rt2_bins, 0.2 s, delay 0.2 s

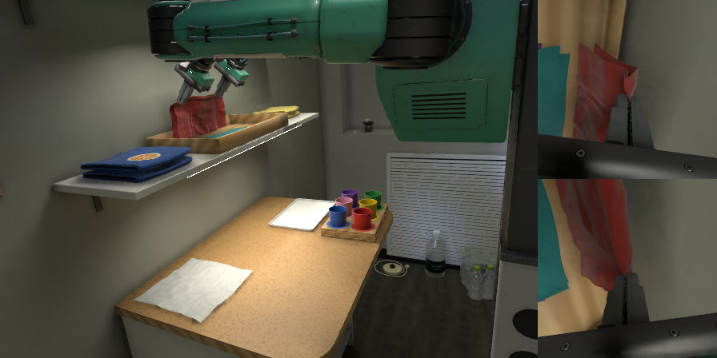R 808 -221 530, 67 3 -75, 74 4 67, 2. L 803 -31 531, 66 4 -75, 75 4 67, 2. Base. Camera -31 801 601, 52 -80 -30, -85 -52 -10

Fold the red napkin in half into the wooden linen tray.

0 122 127 121 128 128 128 255 121 127 120 128 128 128 255 128 128 128
